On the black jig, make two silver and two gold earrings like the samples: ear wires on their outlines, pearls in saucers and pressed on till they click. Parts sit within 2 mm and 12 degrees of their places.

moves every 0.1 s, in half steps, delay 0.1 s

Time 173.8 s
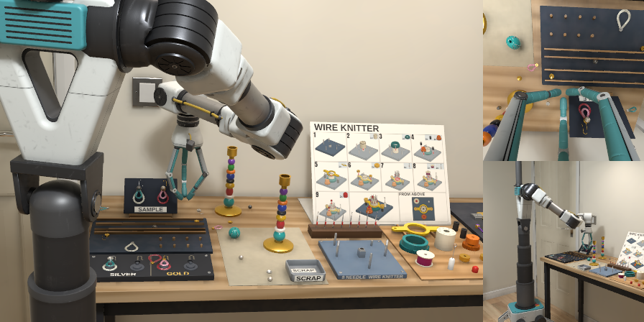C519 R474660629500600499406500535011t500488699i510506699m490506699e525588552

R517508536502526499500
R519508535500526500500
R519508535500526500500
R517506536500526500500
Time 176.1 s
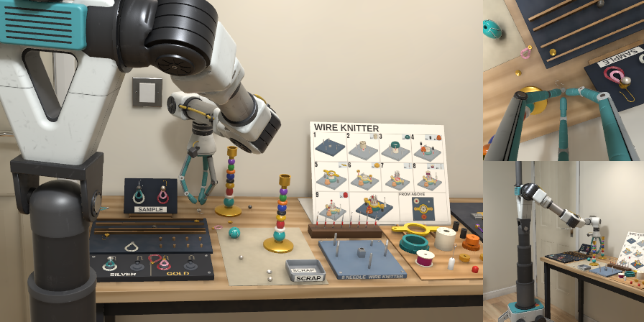C519 R483671645500600500427500569011t500488699i510506699m490506699e514588559

R498518497
hold
hold
Rt500502500i498499500m502499500
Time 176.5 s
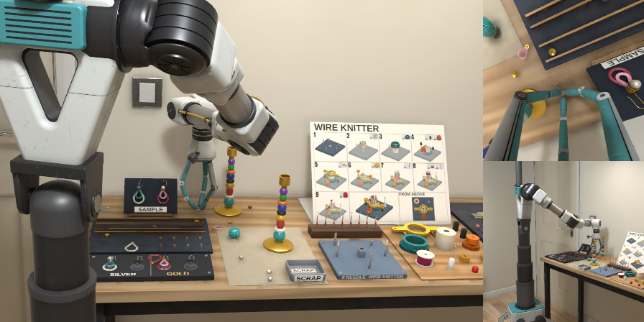C519 R483674645500600500427500569011t500488699i510506699m490506699e513589558

Rt500504500i496498500m504498500
Rt500505500m504498500
Rt500505500i496497500m504498500
Rt500505500i496497500m504497500
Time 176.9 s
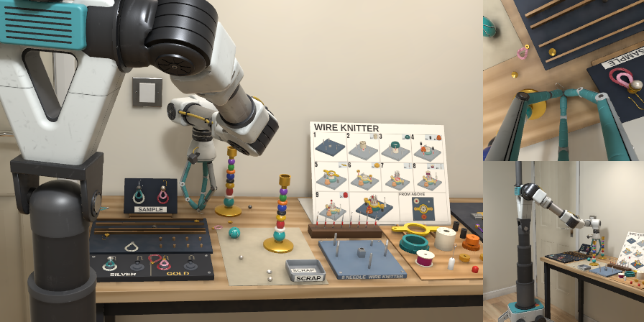C519 R483674645500600500427500569003t500492699i507504699m493504699e513589558

Rt500504500i496497500m504498500
Rt500500499i498499499m502499499
Rt500500499
hold
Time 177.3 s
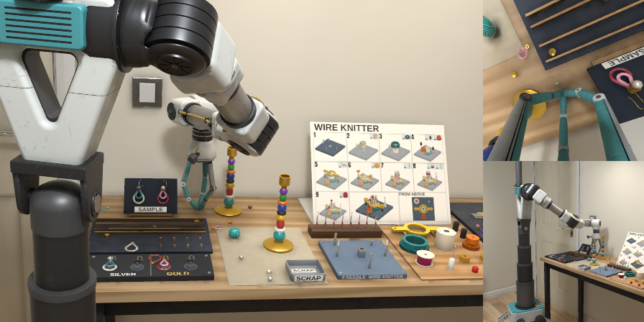C519 R483674645500600500427500569000t500495700i505503700m495503700e513589558

Ri499500499m501500499
hold
hold
R497482499m501499500
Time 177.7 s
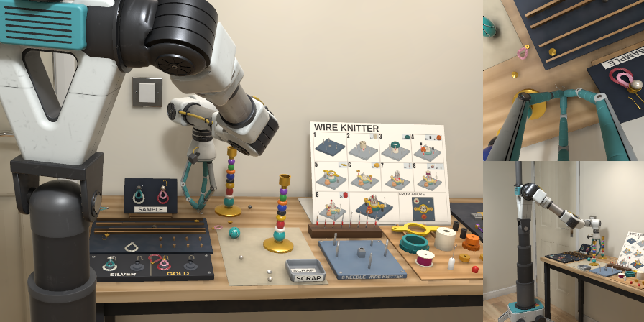C519 R483674645500600500427500569000t500494699i506503699m495503699e513589558

R497470495500496500500
R492460479500482500500
R484462458500462500500i499499500e544494483
R473470432500440500500e555498472
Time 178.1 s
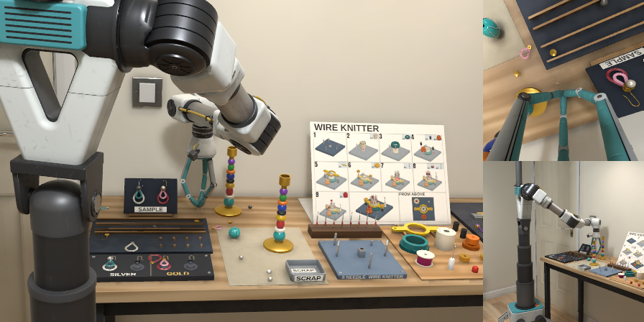C519 R483671644500600500425500567000t500494699i506503699m495503700e514588558

R469480414499424498500
R464486400499414498500
R462488397500410500500
R461490395498408501500
